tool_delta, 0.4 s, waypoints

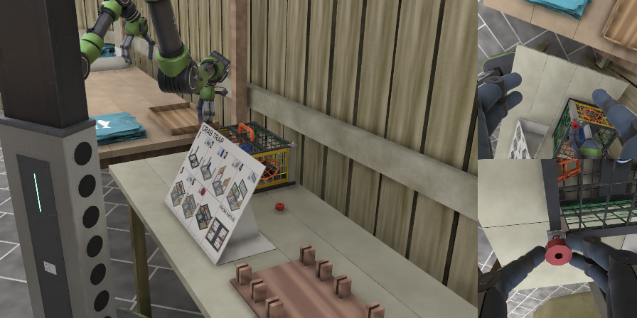R -137 615 1865, -12 98 -14, 47 -7 -88, 21, tips 0 -20 145, 12 17 146, -12 19 146. L -386 399 2002, 0 100 0, 76 0 65, 79, tips 0 49 146, 12 -48 147, -12 -48 147. Base. Camera 1582, 0 38 92, 100 0 0

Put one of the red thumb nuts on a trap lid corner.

R502499511500500500485t500510496i500491497m500490497 L500500500500500500501t500500500i500500500m500500500 B500500500
